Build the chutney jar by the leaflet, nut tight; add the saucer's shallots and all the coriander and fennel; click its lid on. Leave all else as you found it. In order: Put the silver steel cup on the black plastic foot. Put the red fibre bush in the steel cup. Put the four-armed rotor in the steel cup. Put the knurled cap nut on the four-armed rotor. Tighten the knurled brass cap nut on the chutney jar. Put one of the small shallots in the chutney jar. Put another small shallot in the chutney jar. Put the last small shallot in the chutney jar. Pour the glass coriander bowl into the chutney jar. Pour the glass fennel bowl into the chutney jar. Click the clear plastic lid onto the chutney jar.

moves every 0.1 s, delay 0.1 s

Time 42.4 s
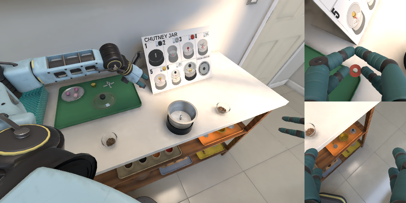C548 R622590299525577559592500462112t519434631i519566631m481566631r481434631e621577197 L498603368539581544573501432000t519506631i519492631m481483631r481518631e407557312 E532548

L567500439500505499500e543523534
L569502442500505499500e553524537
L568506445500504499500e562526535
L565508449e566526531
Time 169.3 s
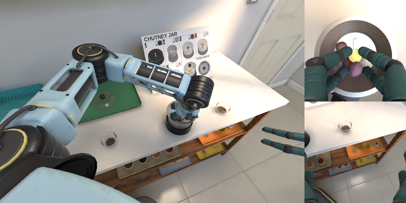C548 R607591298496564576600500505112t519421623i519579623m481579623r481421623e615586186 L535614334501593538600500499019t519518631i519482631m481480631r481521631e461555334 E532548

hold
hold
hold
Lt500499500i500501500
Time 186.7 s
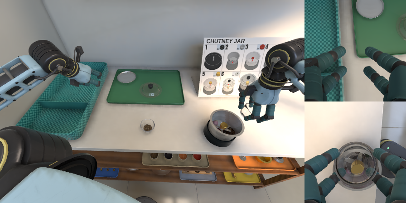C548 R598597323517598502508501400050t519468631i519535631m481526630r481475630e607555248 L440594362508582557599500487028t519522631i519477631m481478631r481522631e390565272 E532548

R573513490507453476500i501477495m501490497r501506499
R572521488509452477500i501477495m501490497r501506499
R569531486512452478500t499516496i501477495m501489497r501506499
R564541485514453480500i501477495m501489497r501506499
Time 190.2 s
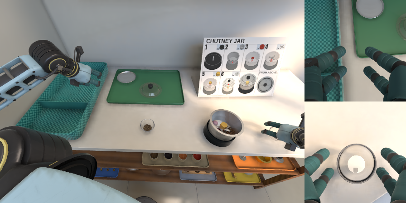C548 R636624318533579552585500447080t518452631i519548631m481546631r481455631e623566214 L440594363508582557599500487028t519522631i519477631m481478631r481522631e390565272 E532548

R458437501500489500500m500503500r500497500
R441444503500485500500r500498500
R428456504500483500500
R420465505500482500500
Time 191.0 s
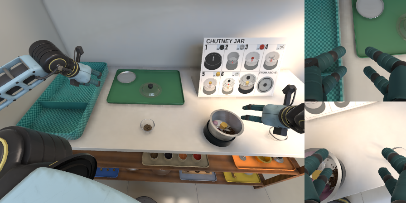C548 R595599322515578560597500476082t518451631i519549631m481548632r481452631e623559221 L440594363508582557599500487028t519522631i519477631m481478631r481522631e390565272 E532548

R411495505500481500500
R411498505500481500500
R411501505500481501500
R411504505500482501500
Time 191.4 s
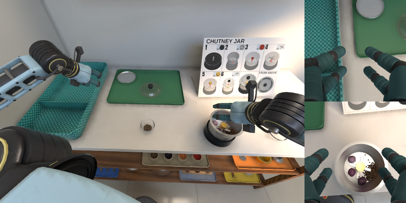C548 R568598324503579562600499495082t518451631i519549631m481548632r481452631e618559233 L440594363508582557599500487028t519522631i519477631m481478631r481522631e390565272 E532548

R412507505500482501500
R412510505501482501500
R413513505501482501500
R413517504501482501500
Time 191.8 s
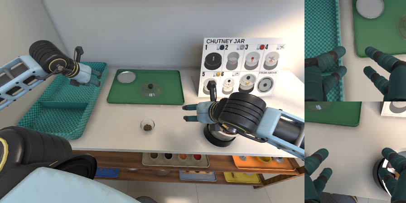C548 R540601326492579561599500514082t518451631i519549631m481548632r481452631e608561248 L440594362508582557599500487028t519522631i519477631m481478631r481522631e390565272 E532548

R414522505501482501500
R416526504500482501500
R423530504501484501500
R432532503501487501500
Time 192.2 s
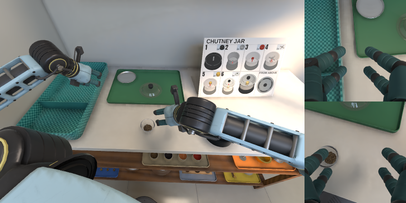C548 R517607327482579559595500530082t518451631i519549631m481548632r481452631e597564257 L440594362508582557599500487028t519522631i519477631m481478631r481522631e390565272 E532548

R449528502
R466521501
R482512500
hold
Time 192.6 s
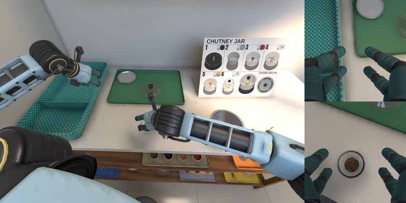C548 R501616328476578557592500538082t518451631i519549631m481548632r481452631e583569263 L441594362508582557599500487028t519522631i519477631m481478631r481522631e390565272 E532548

hold
hold
hold
R498511498
R497522497
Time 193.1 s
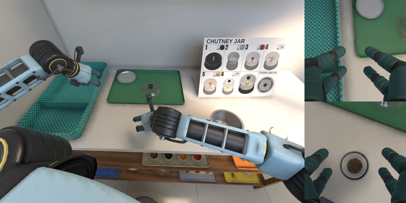C548 R500617328476578558592500538082t518451631i519549631m481548632r481452631e583570263 L441594362508582557599500487028t519522631i519477631m481478631r481522631e390565272 E532548

R497533497500500499500
R498536498
R499533498
R500528498
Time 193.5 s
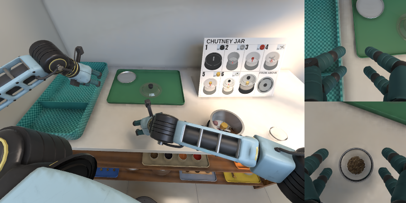C548 R499625328476578558592500538082t518451631i519549631m481548632r481452631e581573263 L441594362508582557599500487028t519522631i519477631m481478631r481522631e390565272 E532548

R500518498
hold
hold
Rt500506500i500495500m500495500r500505500
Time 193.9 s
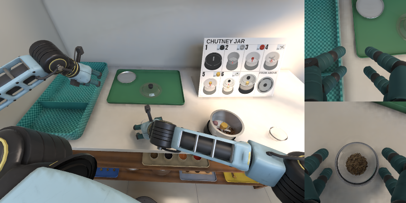C548 R499631328476578558592500538082t518451631i519549631m481549631r481452631e580576263 L441594362508582557599500486028t519522631i519477631m481478631r481522631e390565273 E532548

Rt500512500i500489500m500489500r500512500
Rt500512500i500489500
Rt500512500i500489500m500488500r500512500
Rt500512500i500489500m500488500r500513500
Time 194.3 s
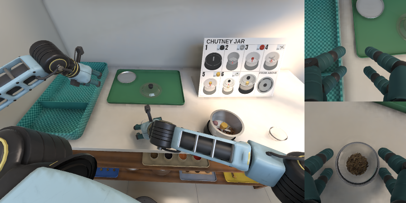C548 R499631328476578558592500538062t518462631i519540631m481547631r481454631e580576263 L441594363508582557599500487028t519522631i519477631m481478631r481522631e390565273 E532548

Rt500512500i500488500m500488500r500513500
Rt500499500i500500499m500487501
Rm500487500r500513500
R502504500500500500500i500500499m500488500r500513500
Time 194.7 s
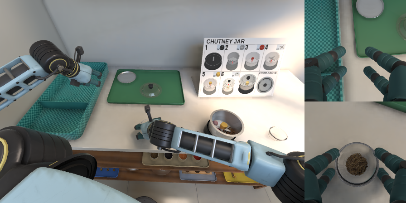C548 R499631328476578558592500538053t518468632i519537632m481542631r481458631e580576263 L441594363508582557599500487028t519522631i519477631m481478631r481522631e390565273 E532548

R501504500m500488500r500513500
Rm500488500
Rm500488500r500512500
Rm500488500r500512500
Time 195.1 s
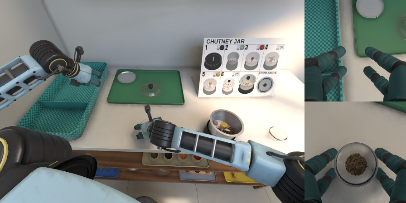C548 R499631328476578557592500539056t518465631i519537631m481538631r481462631e580576263 L441594363508582557599500487028t519522631i519477631m481478631r481522631e390565273 E532548

R501504500m500488500r500512500
Rm500488500
Rt500505499i500492500m500493499r500507499
Rt500511498i500484498m500486497r500514497
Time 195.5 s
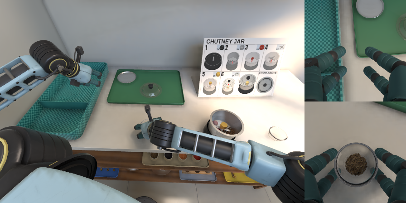C548 R499631328476578557592500539056t518465631i519537631m481534632r481467631e580576263 L441594363508582557599500487028t519522631i519477631m481478631r481522631e390565273 E532548

Rt500515497i500477496m500479495r500521495
hold
Rt500516497i500476495
Rr500512498
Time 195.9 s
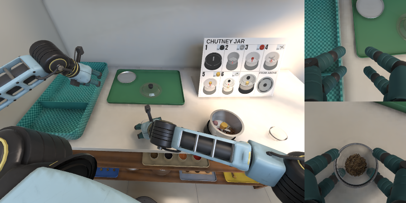C548 R499631328476578557592500539049t518468630i519534631m481528630r481475630e580576263 L441594363508582557599500487028t519522631i519477631m481478631r481522631e390565273 E532548

hold
Ri500477495r500512497
hold
hold
R505490499
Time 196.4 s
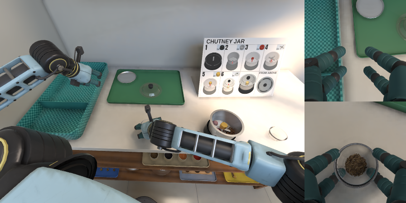C548 R499631328476578557592500539049t518469631i519534631m481527630r481475630e580576263 L441594363508582557599500487028t519522631i519477631m481478631r481522631e390565273 E532548

R512478498
R527466495499503500500
R540461490498508499500
R544463488495519499500
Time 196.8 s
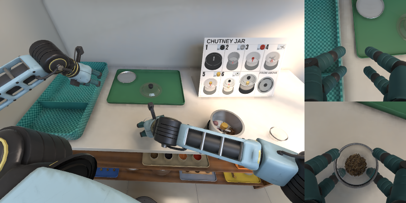C548 R505624327478579557593500536049t518469631i519534631m481527630r481475630e586572261 L441594362508582556599500486028t519522631i519477631m481478631r481522631e390565272 E532548

R541468487491530498500
R536473489488538498500
R534475490486542498500
R534477492486544500500
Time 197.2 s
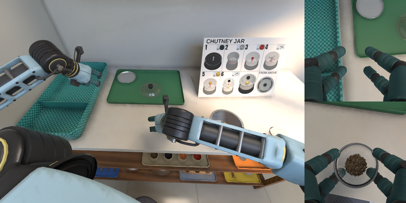C548 R518615324497585553600501504049t518469631i519534631m481527630r481475630e588568261 L440594362508582557599500487028t519522631i519477631m481478631r481522631e390565272 E532548

R535478493486545501500
R536480494487545503500
R537481495487544504500
R538482497487544505500e498487503
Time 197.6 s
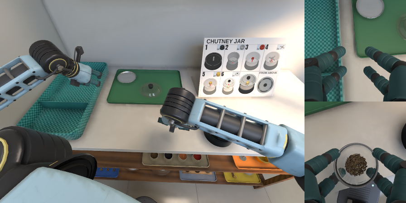C548 R529609322516592537591501458049t518469631i519534631m481527630r481475630e586566263 L441594362508582557599500487028t519522631i519477631m481478631r481522631e390565272 E532548

R539483498488544507500e503478502
R541483500489544508500e507475500
R542484501491544510500e512474497
R544484502492544511500e513480495
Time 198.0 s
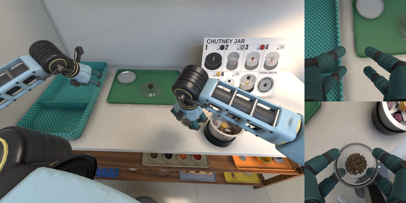C548 R541604322520596517563500422049t518469631i519534631m481527630r481475630e588559263 L441594362508582557599500487028t519522631i519477631m481478631r481522631e390565272 E532548

R546485503494544512500e516486492 Le500498501
R548487503495544512500
R550489503496544513500i500476494m500487497r500511498
R551491502498543513500
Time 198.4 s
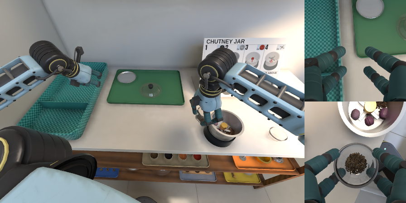C548 R555601323512599503520500402049t518469631i519534631m481527630r481475630e594556260 L440594362508582557599500486028t519522631i519477631m481478631r481522631e390565272 E532548

R553493502499543513500
R553497501501542513500
R550500500503539514500
R538503498505528518500
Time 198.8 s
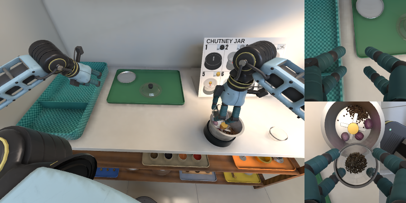C548 R569599324500600500481500402049t518469631i519534631m481527630r481475630e599557256 L440594362508582557599500486028t519522631i519477631m481478631r481522631e390565272 E532548

R526505496507516523500
R516506496510506527500
R511506496512502529500
R509507495512500528500
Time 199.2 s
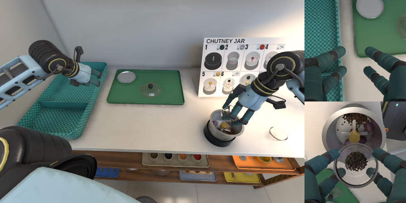C548 R576601323476597509463499407049t518469631i519534631m481527630r481475630e608563247 L440594362508582557599500486028t519522631i519477631m481478631r481522631e390565272 E532548

R509506495512500527500
R508506495511500526500
R509505495510500526500
R509504495510500524500
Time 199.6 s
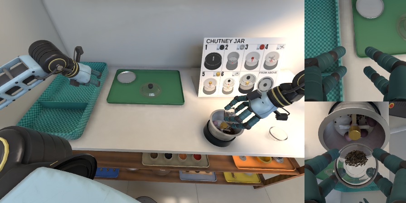C548 R578602323450584520463500407049t518469631i519534631m481527630r481475630e613571238 L440594362508582557599500486028t519522631i519477631m481478631r481522631e390565272 E532548

R509503496510500523500
R508502496509501521500
R507501496508500519500
R506500496507500518500
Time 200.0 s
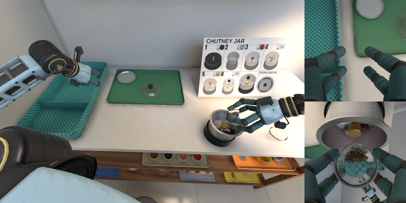C548 R580603322430566528463500407049t518469631i519534631m481527630r481475630e614579231 L440594362508582557599500486028t519522631i519477631m481478631r481522631e390565272 E532548

R506500496507500517500
R506500496507500517500
R506501496507500517500
R506501497507500517500
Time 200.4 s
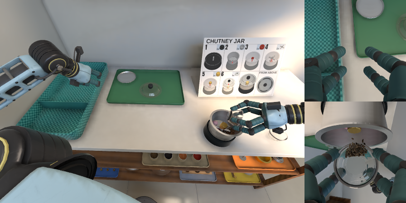C548 R582603321420550532463500407049t518469631i519534631m481527630r481475630e613583228 L440594362508582557599500486028t519522631i519477631m481478631r481522631e390565272 E532548

R505501497507500516500
R504500497505500512500
hold
hold
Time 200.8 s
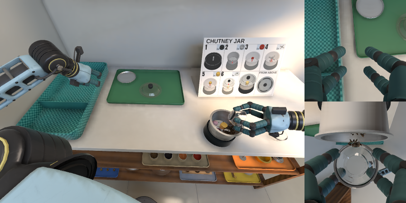C548 R583603321414537534463500407049t518469631i519534631m481527630r481475630e612586228 L440594362508582557599500486028t519522631i519477631m481478631r481522631e390565272 E532548

hold
hold
hold
hold
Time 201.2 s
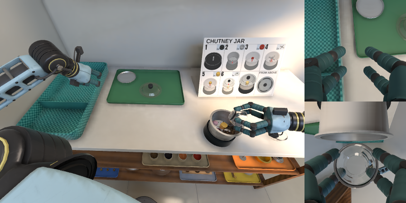C548 R583603321413535535463500407049t518469631i519534631m481527630r481475630e611587227 L440594362508582557599500487028t519522631i519477631m481478631r481522631e390565272 E532548

hold
hold
hold
R496498500496500489500
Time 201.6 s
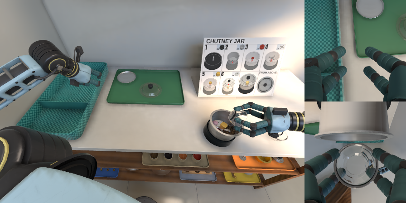C548 R583603321413535535463500407049t518469631i519534631m481527630r481475630e611587227 L440594362508582557599500487028t519522631i519477631m481478631r481522631e390565272 E532548

R492496502491501477500
R487494503486501465500
R485494504483501458500
R484493504482501454500
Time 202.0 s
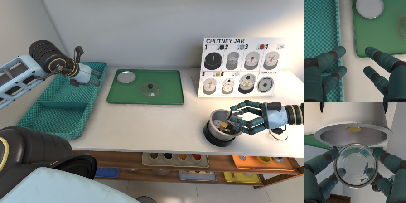C548 R580603322424557530463500407049t518469631i519534631m481527630r481475630e613582229 L440594362508582557599500487028t519522631i519477631m481478631r481522631e390565272 E532548

R485492504481501453500i500477494m500488498
R487490505481501452500
R487489505481500452500
R485490505485495458500
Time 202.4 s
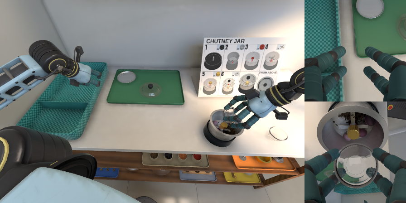C548 R577602323461591515462499407049t518469631i519534631m481527631r481475630e613569239 L440594362508582557599500487028t519522631i519477631m481478631r481522631e390565272 E532548

R481492504489488465500
R471495505493476473500
R460499506496465478500
R452502508498456482500
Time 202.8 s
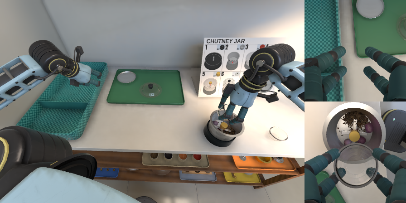C548 R571600324496600501476500403049t518469631i519534631m481527631r481475630e603559252 L440594362508582557599500487028t519522631i519477631m481478631r481522631e390565272 E532548

R447505508500452483500
R445507506503450484500
R444508504505450485500
R444510503507450486500
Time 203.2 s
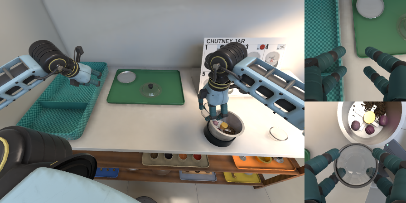C548 R556601327514599504525500403049t518469631i519534631m481527631r481475630e592555261 L440594362508582557599500487028t519522631i519477631m481478631r481522631e390565272 E532548

R445512502508450487500
R445513501510450488500
R446514500512449489500
R447515498513449491500e492505503
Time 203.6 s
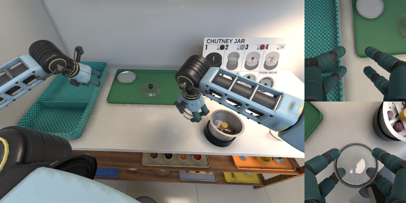C548 R539605329521595522571500430049t518469631i519534631m481527631r481475630e585554265 L440594362508582557599500487028t519522631i519477631m481478631r481522631e390565272 E532548

R448516497514449493500e497508501 Le500502500
R450518496515450495500
R452519496516450497500
R454521496516450500500
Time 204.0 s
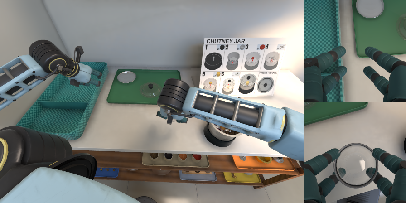C548 R521611329509588547598499482049t518469631i519534631m481527631r481475630e583556265 L441594362508582556599500487028t519522631i519477631m481478631r481522631e390565272 E532548

R455523496516451502500
R454528496513457503500
R453533497510467503500
R461536498506479503500
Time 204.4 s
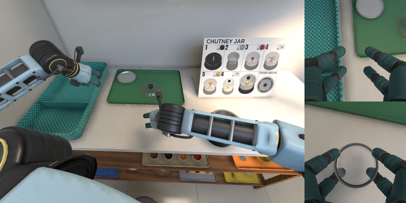C548 R506619329483580557596499529049t518469631i519534631m481527631r481475630e583561265 L440594362508582557599500487028t519522631i519477631m481478631r481522631e390565272 E532548

R471535499504489502500
R484529499
R493524499
R498515498
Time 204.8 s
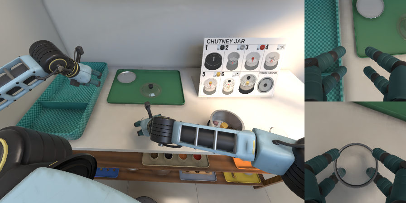C548 R499628329477578558592499538049t518469631i519534631m481527631r481475630e580566265 L441594362508582557599500487028t519522631i519477631m481478631r481522631e390565272 E532548

Rt500511498i500482496m500491498r500508498
Rt500504499i500494499m500497499r500503499
Rt500499500i500501500m500501500r500499500
Rt500497500i500503500m500503500r500497500
R501500499t500495500i500505500m500505500r500495500
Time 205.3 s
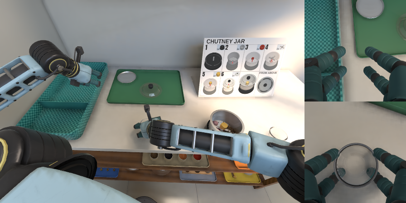C548 R499631329476578558592500538052t518467631i519536631m481528631r481474630e579568265 L441594362508582557599500487028t519522631i519477631m481478631r481522631e390565272 E532548

Rt500483500i500516500m500521500r500477500
Rm500524499r500474499
Rt500491500i500508500m500524498r500474498
Rt500499500i500501500m500513499r500481498
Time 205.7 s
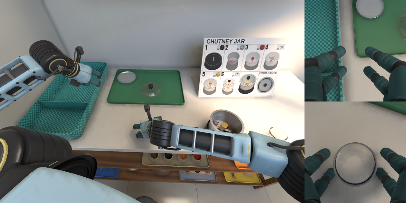C548 R499631329476578558593500538082t518452631i519549631m481549630r481451630e579568265 L441594362508582557599500487028t519522631i519477631m481478631r481522631e390565272 E532548

Ri500498500m500500501r500497500
Ri500498500m500494501r500506501
Rr500509502
hold
